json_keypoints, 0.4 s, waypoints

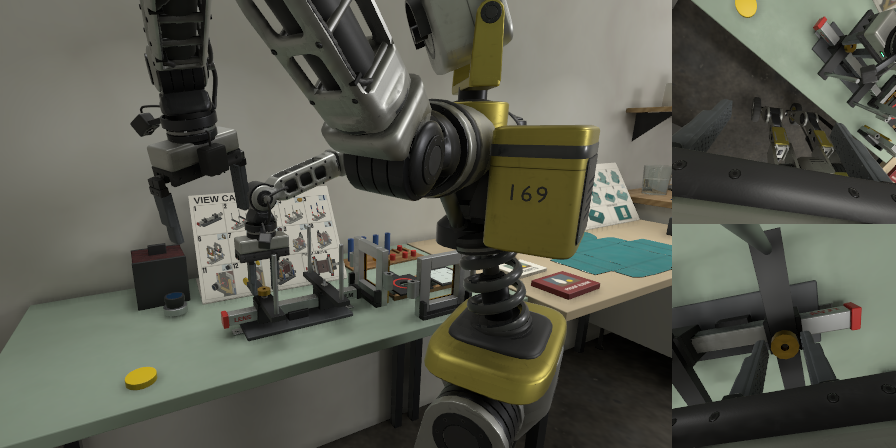R 460 56 98, 0 0 -100, 41 91 0, 37. L 322 276 321, 13 -23 -97, -1 -97 23, 110. Base. Camera -161 613 450, 58 -78 -24, -80 -60 -1
{"right": {"points": [460.3, 56.0, 217.8, 448.1, 30.3, 97.8, 471.8, 82.3, 97.9]}, "left": {"points": [307.0, 302.8, 437.2, 321.2, 212.2, 336.1, 323.0, 338.8, 306.5]}, "base": [0.0, 0.0, 0.000]}

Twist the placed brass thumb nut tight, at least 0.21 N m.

{"right": {"points": [460.4, 56.5, 217.8, 472.4, 30.7, 97.8, 447.3, 82.0, 97.9]}, "base": [-0.2, 0.1, 0.000]}
